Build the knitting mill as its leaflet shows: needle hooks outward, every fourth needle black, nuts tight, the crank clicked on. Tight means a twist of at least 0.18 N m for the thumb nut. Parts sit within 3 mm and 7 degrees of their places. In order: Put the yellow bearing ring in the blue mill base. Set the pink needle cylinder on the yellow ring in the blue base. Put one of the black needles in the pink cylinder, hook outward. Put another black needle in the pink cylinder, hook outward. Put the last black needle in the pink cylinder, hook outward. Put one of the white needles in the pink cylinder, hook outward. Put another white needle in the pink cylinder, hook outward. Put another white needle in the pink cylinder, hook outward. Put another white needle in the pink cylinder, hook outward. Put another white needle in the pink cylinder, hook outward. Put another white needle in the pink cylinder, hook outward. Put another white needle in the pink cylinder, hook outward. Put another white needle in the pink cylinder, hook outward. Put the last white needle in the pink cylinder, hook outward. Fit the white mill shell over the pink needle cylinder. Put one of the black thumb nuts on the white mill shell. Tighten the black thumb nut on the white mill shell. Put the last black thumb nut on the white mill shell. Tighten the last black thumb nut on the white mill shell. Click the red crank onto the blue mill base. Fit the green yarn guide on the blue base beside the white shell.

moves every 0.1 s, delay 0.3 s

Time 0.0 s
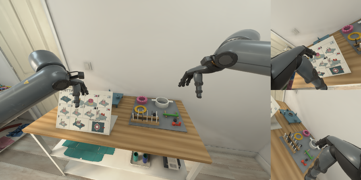C527 R569551348500600500482500598096t517487622i529606624m506607625r482607621e616519246 L434564349500600500517500402096t517513622i529394623m506393625r482393621e386561264 E490527

hold
B500500503
B500500512
B499500526
R498500500 L498500499 B499500540
R497499500 B499500551
B499500560
L499500500 B498500567
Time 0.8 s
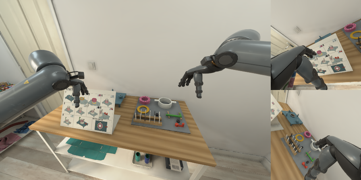C527 R569551348500600500482500598096t517487622i529606624m506607625r482607621e616519246 L433564349500600500517500402096t517513622i529394623m506393625r482393621e385561264 E490527

R500500500 B498500572
B498500576
L499500499 B498500578
R499500500 B498500578
B498500575
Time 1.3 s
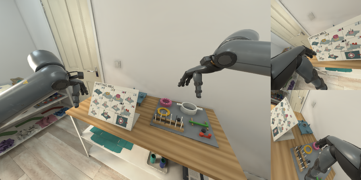C527 R569551348500600500482500598096t517487622i529606624m506607625r482607621e616519246 L433564349500600500517500402096t517513622i529394623m506393625r482393621e385561263 E490527

B499500570
B499500563
B499500553
R501500499 L501500500 B499500543
B499500531
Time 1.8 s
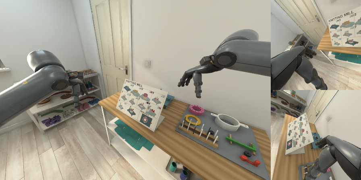C527 R569551348500600500482500598096t517487622i529606624m506607625r482607621e617519246 L433564349501600500517500402096t517513622i529394623m506393625r482393621e385561263 E490527

L502499500 B499500519
R502500500 B500500507
R503500500 L502500501 B507500500
B517500499
B529500500
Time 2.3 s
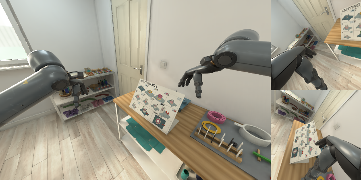C527 R569551348500600500482500598096t517487622i529606623m506607625r482607621e617519246 L433564349501600500517500402096t517513622i529394623m506393625r482393621e386561264 E490527

B539500501
R498502504 B548500501
B555500502
B561500502
B565500503
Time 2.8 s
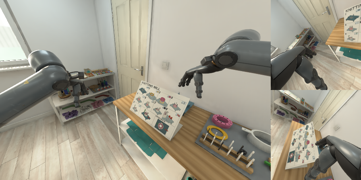C527 R569551348500600500482500598096t517487622i529606623m506607625r482607621e617519243 L434564349500600500517500402096t517513622i529394623m506393625r482393621e386561261 E490527

B566500503
B565500503
B563500502
B559500502
B552500502
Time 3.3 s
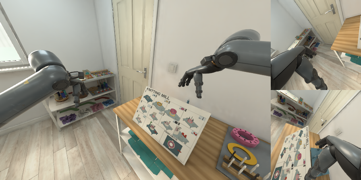C527 R569551348500600499482501598096t517487622i529606623m506607625r482607621e616519245 L434564349501600500517500402096t517513622i529394623m506393625r482393621e386561263 E490527

B543500502
B533500501
B523500501
B512500500
hold
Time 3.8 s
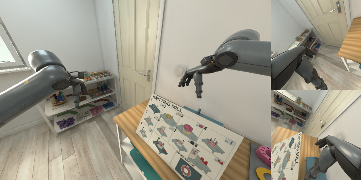C527 R569551348500600499482501598096t517487622i529606623m506607625r482607621e617519243 L434564349501600500517499402096t517513622i529394623m506393625r482393621e386561262 E490527

hold
hold
hold
hold
R500490501
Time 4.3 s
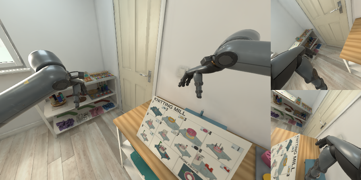C527 R569551348500600500482500598096t517487622i529606623m506607625r482607621e616519246 L434564349500600500517500402096t517513622i529394623m506393625r482393621e385561264 E490527

R500479499
R500476499
R500479499
R501488500
hold
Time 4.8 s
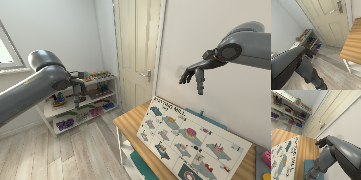C527 R569543348500600500482500598096t517487622i529606623m506607625r482607621e617521249 L434564349500600500517500402096t517513622i529394623m506393625r482393621e385561264 E490527

hold
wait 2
R499500500
R498500500500499500500
R494502500499497499500
R488505499499495498500e502505510
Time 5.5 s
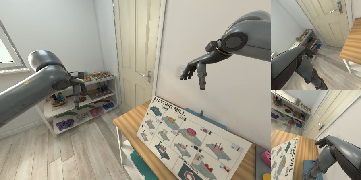C527 R569541348500600500482500598096t517487622i529606623m506607625r482607621e618522250 L434564349500600500517500402096t517513622i529394623m506393625r482393621e385561264 E490527

R484507498499492498500e502507512
R483507496499490498500e504513515
R485507495499490499500e507519517
R489506494499491500500e508523516
R495504493500492501500e508525513
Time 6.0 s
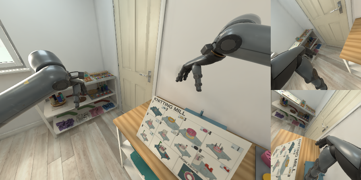C527 R563544347503600498470503595096t517487622i529606623m506607625r482607621e619526256 L434564349500600500517500402096t517513622i529394623m506393625r482393621e386561264 E490527

R501502492500494502500e508526508
R508501493501496502500e508525503
R509499493501497502500e506519500
R509500495501499502500e505515498
R506500497
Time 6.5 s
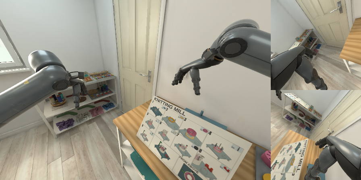C527 R561546343502600499458501591096t517487622i529606623m506607625r482607621e624539262 L434564349501600500517500402096t517513622i529394623m506393625r482393621e385561264 E490527

R503500498
hold
hold
hold
Rm500497500
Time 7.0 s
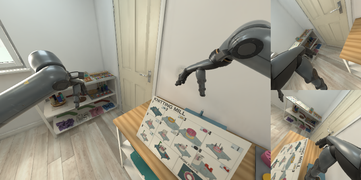C527 R564546342500600500457500590096t517487622i529606623m506607625r482607621e625544261 L434564349500600500517500402096t517513622i529394623m506393625r482393621e385561264 E490527

Rm500480498r501487501
Rm500453484r503461495
Ri500499500m500444461r505440469
Rm500460455r504449452
Rm500484467r501475453
hold
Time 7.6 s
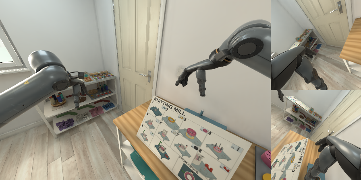C527 R564546342500600500457500590079t517487622i529606624m506560608r486566614e625544261 L434564349500600500517500402096t517513622i529394623m506393625r482393621e385561264 E490527

Rr500500491
Rt500501500i500497501r500500497
R506504500500504500500t500506502i499488502 L508500504500502500500
R515510500500510500500t500512502i498484499r500500499 L519500509500505500500
R526519500500519500500t500514501i499487497 L533501516500508500500
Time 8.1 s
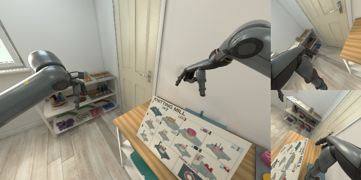C527 R564546342500600500457500590071t517487622i529604624m506544575r487541567e625544261 L434564349500600500517500402096t517513622i529394623m506393625r482393621e385561264 E490527

R536527500500526500500t500510499i499490490 L544502522500511500500
R542531500500530500500t500508495i499489486 L549502524500512500500
R543533499500532500500t500510487i499489488 L550502524500513500500
R543532498500533499500t500512485i499489493 L550503522501513500500
R543532498500533499500t500510488i500497498 L550503520501513500500
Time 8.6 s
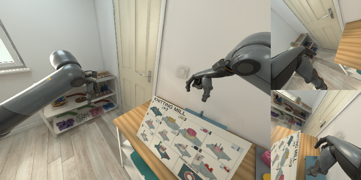C527 R579557342500600500493500600042t517504623i527582615m506544575r487541566e628560259 L452565358500600499501499400096t517513622i529394623m506393625r482393621e395561276 E490527

R543532499500532499500t500510495i500496500e502511482 L551503517501512500500
R543533499499532500500t500503501i499495499m500500499 L553503515501512499500
R544532499500533500500t500499500i500499500m500499500 L553503513500513499500e533494518
R544532499500533499500t500502499i500499500 L553504511500513500500e534491517
R543532499500532499500t501509497i500492498m500500498r500500498 L553504509501513500500
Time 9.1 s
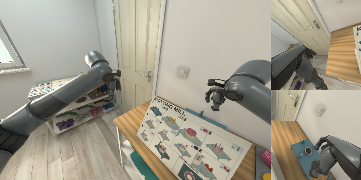C527 R605575341499600500556500583021t517519609i526570608m506544575r487541566e629570250 L483566369500600499475499403096t517513622i529394623m506393625r482393621e413559290 E490527

R543532499500532499500t500502499i500500501m500501500r500499500 L554504506501513499500
R543533499500532500500t500499500r500500501 L555504504501513499500
R542532498500532500500t499498501i500505501m500500501e500495504 L555504502501513500500
R540532494500532499500e501490502 L554505500501512500500
R537532488500532499500e501487502 L553505500500512499500
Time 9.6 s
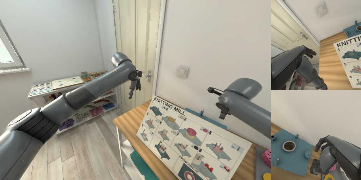C527 R628593341499600500593501535019t517522607i526570609m506544575r487540567e629571247 L512568372500600500452499412096t517513622i529394623m506393625r482393621e433556298 E490527

R533532481500532500500e501485499 L545504499500510499500
R529531475500532500500e502479496 L534502499501508500500
R523532465500531500500 L519502499501505500500
R517531456500531499500e502487484 L506500500
R511529450500530500500e501491477
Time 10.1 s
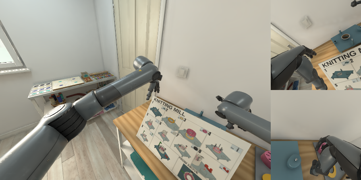C527 R647611331500600500597500476019t517522608i526571609m506544575r487541567e629563246 L536571372499600500437499423096t517513622i529394623m506393625r482393621e453552299 E490527

R505527445500528500500e500507472 L499500499
R503526443500526500500
R503525445499524500500
R502525459499519500500 L500499500
R501523476500511500500
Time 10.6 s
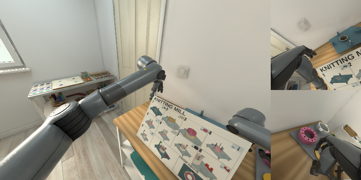C527 R651624306500600501575500434019t517522608i526571609m506544575r487541567e630565232 L537570372500600500436500423096t517513622i529394623m506393625r482393621e455552299 E490527

R500516490500504500500
hold
hold
hold
hold
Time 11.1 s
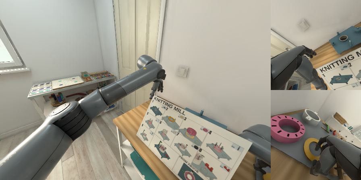C527 R652634293500600500561500421019t517522608i526571609m506544575r487541567e628571224 L537570372500600500436500423096t517513622i529394623m506393625r482393621e455552299 E490527

R499500500
R500503501
R501505502500501500500
R501505503
R501504503e501497505
R500504502
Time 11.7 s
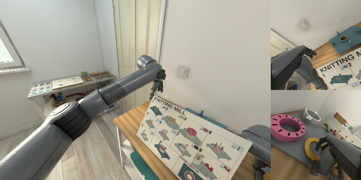C527 R652635294500600500561500420019t517522608i526571609m506544575r487541567e628572225 L537570372500600500436500423096t517513622i529394623m506393625r482393621e455552299 E490527

R500505502
R501506501
R501505501
R500505500
R499505500
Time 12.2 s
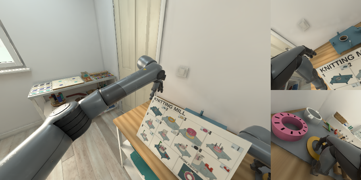C527 R653639295500600500560500420019t517522608i526571609m506544575r487541567e628572227 L537571372500600500436500423096t517513622i529394623m506393625r482393621e455552299 E490527

R499506500
R500505500
R500499500
hold
hold
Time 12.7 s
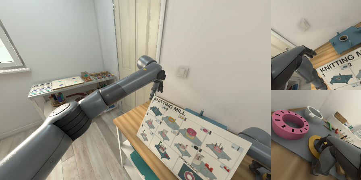C527 R653641295501600500560500420018t517522607i526571608m506544575r487541567e629572228 L537571372500600500436500423096t517513622i529394623m506393625r482393621e455552299 E490527

hold
hold
R500500500
Rt501504500i500496500
Rt501505500i500495500
